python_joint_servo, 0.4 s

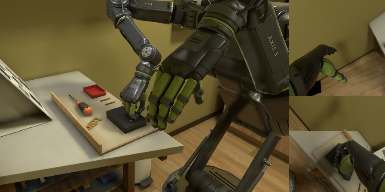R joints 100 38 -125 126 -143 57 -88, 419 -97 35, -1 -1 -100, 95 32 -1, 0, tips 18 35 106, 21 54 108, 6 45 64, -10 42 57, -22 42 51. L joints 63 22 -18 98 31 -115 22, 558 225 265, 0 0 -100, -100 0 0, 96, tips 15 12 123, 21 -106 124, 4 -106 125, -13 -107 122, -28 -104 102. Torso joints 399. Base. Camera 833 482 470, -55 -71 -44, -80 60 2
right.servo_j([1.743, 0.663, -2.174, 2.204, -2.498, 0.989, -1.543])
right.gripper.move(0.000)
right.move_thumb(0.018, 0.035, 0.106)
right.move_index(0.021, 0.054, 0.108)
right.move_middle(0.006, 0.045, 0.064)
right.move_ring(-0.010, 0.042, 0.057)
right.move_little(-0.022, 0.042, 0.051)
left.servo_j([1.103, 0.389, -0.320, 1.713, 0.536, -2.011, 0.388])
left.gripper.move(0.096)
left.move_thumb(0.015, 0.012, 0.123)
left.move_index(0.021, -0.106, 0.124)
left.move_middle(0.004, -0.106, 0.125)
left.move_ring(-0.013, -0.107, 0.122)
left.move_little(-0.028, -0.104, 0.102)
torso.move(0.399)
base.move(0.000, 0.000, 0.000)

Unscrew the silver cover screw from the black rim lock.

right.servo_j([1.802, 0.750, -2.243, 2.076, -2.181, 0.489, -2.360])
right.move_thumb(0.019, 0.044, 0.102)
right.move_index(0.021, 0.046, 0.103)
right.move_middle(0.006, 0.045, 0.063)
right.move_ring(-0.010, 0.043, 0.057)
